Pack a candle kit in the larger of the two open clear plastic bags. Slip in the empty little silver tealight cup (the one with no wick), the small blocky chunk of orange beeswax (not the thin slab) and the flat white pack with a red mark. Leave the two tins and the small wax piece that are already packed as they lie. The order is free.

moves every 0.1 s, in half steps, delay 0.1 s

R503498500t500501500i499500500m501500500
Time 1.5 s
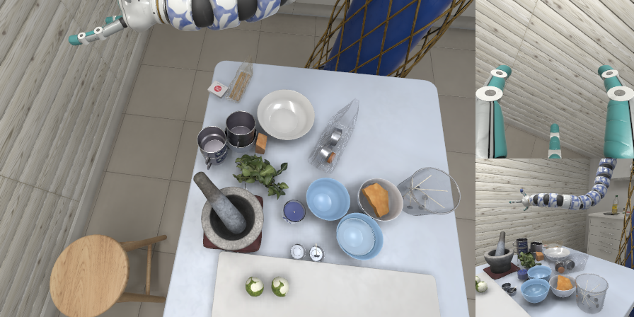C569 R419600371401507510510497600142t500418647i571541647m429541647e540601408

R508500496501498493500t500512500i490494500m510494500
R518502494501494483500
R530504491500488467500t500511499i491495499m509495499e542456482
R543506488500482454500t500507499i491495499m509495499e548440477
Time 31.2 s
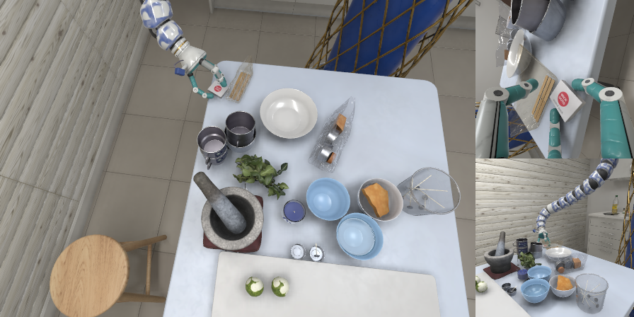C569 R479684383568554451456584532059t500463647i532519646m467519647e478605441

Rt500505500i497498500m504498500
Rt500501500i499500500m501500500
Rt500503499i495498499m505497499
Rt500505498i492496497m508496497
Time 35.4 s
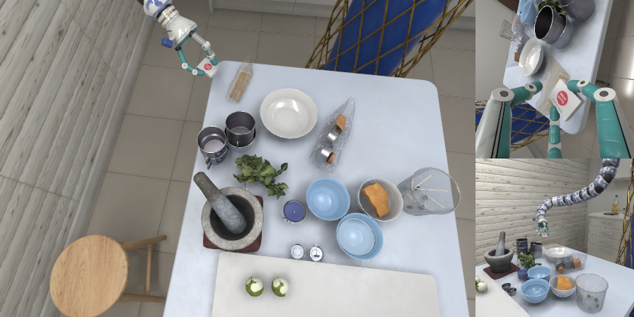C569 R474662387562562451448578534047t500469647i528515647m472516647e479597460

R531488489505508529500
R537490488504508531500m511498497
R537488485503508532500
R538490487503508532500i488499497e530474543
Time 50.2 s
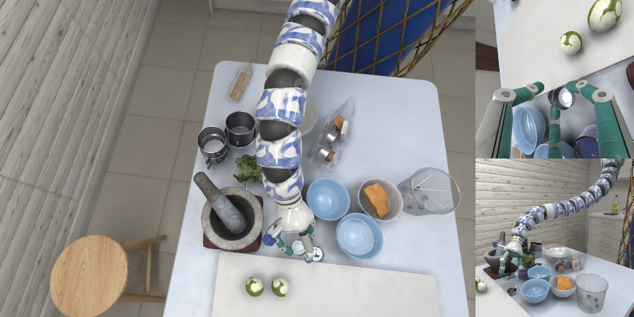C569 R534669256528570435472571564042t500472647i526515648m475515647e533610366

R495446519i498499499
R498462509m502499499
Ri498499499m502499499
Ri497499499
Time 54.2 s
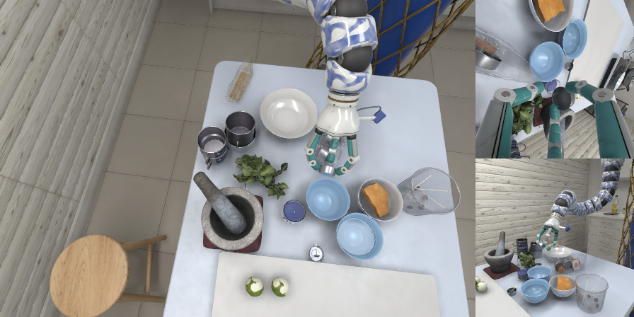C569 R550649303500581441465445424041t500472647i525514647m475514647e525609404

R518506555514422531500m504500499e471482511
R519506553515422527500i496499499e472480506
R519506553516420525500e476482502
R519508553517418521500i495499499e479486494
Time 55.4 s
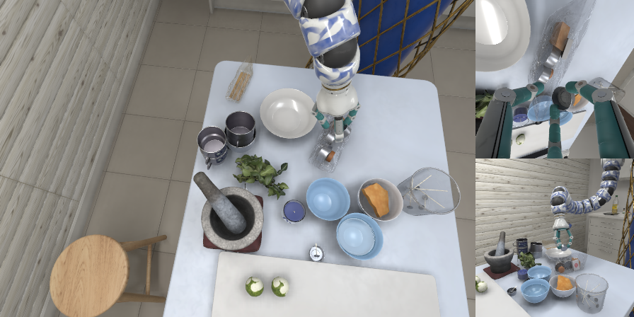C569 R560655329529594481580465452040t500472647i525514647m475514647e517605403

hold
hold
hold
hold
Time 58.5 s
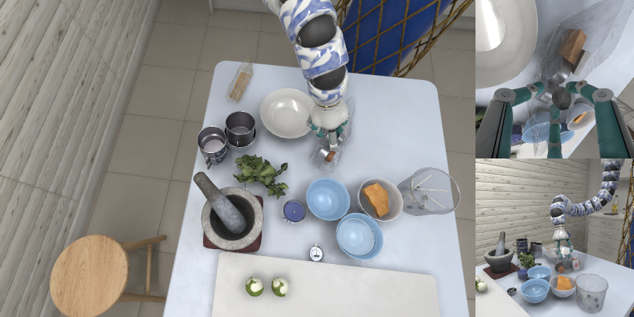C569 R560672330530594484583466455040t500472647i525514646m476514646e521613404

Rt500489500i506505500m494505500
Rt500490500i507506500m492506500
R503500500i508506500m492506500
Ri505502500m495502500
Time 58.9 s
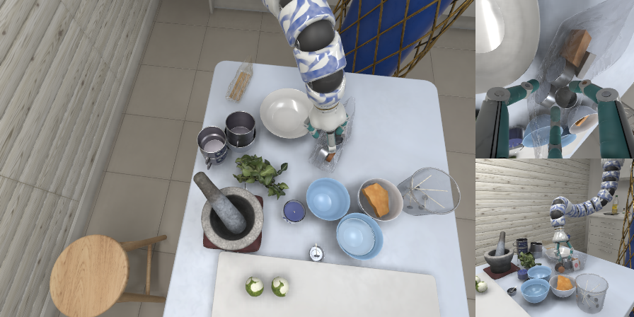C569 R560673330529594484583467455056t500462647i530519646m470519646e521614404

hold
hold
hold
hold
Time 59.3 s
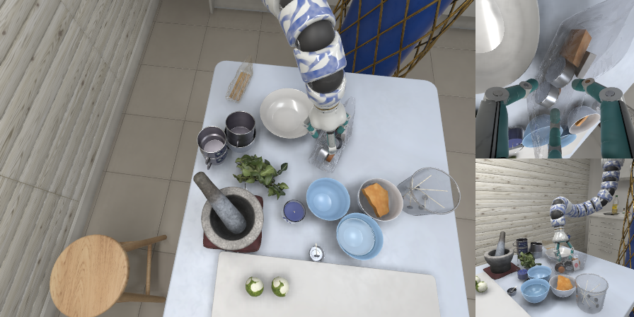C569 R560673330529594484583467455061t500461647i533520646m467520646e521614404

R502492501
R502486501
R502474501
R500466500e489474494
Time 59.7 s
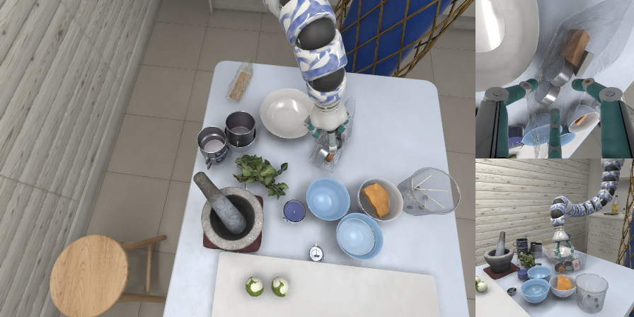C569 R560672330529594484583466455061t500461647i533520646m467520646e521614404

R500452500e488470493
R502442501e486466492
R504430508499500504500e486460495
R504420518497500508500t500494500i505503500m494503500
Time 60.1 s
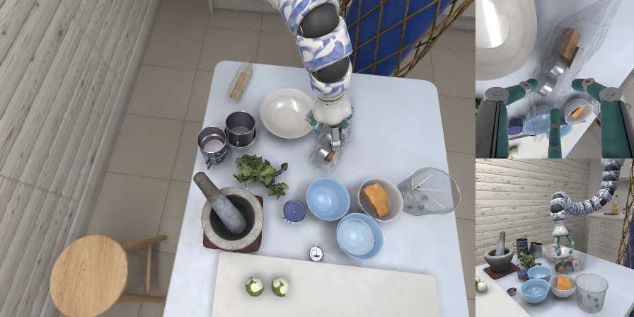C569 R560664330529594484583467455061t500461647i534520646m467520646e519609403

R506414535495500516500t500482500i515508500m484509500
R507412553493502525500t500477500i520511500m479511500
R510416569491504534500
R509422573489504537500e498428522
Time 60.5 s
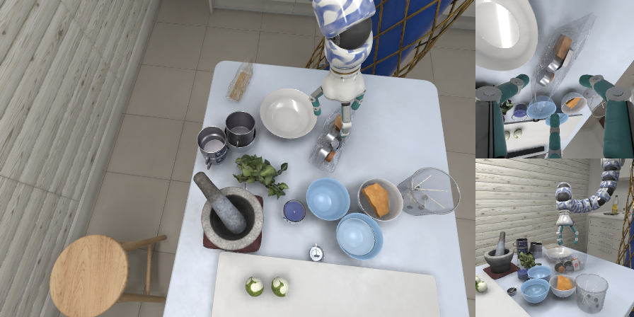C569 R560649336518596480586474456097t500443647i548528647m451528647e516600405

R509436563493504532500m497502500e503440515
R505452549495502526500
R503470528
R503486512499500507500
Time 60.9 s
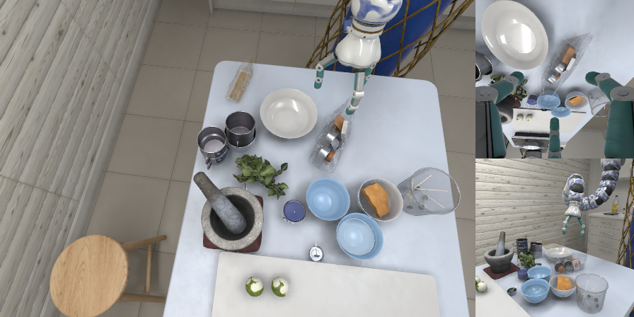C569 R561639346500596474588488455109t500438647i554531646m445531647e516590409

R502496504
hold
hold
hold
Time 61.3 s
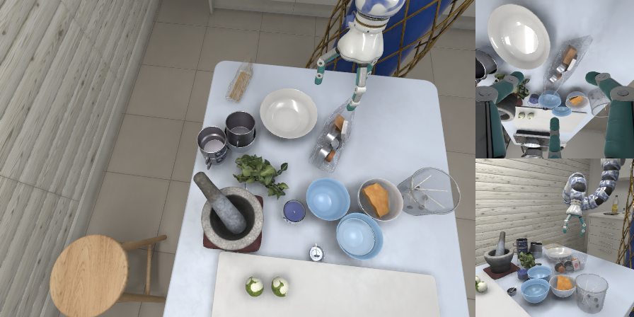C569 R561638347498596474588489455109t500438647i554531646m445531647e517589408

hold
R504498501
hold
hold
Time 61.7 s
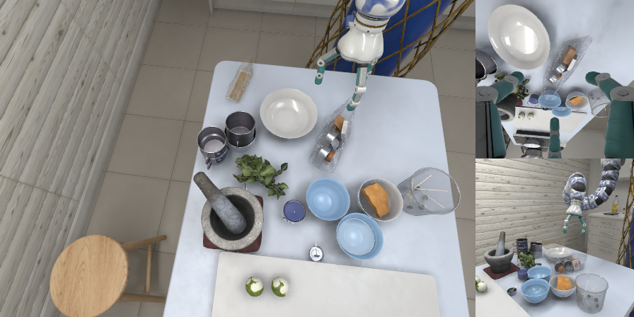C569 R561638347498597474588489455109t500438647i554531646m445531647e517589408

hold
hold
hold
hold
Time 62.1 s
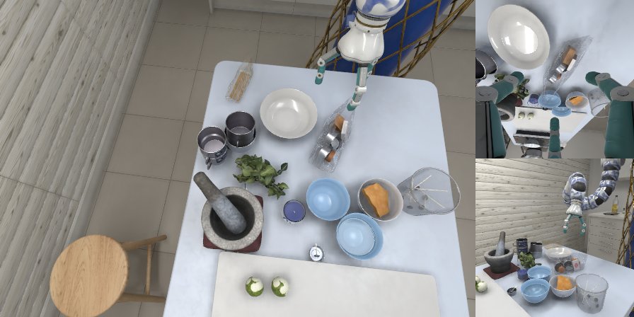C569 R561638347498597474588489455109t500438647i554531646m445531647e517589408

done
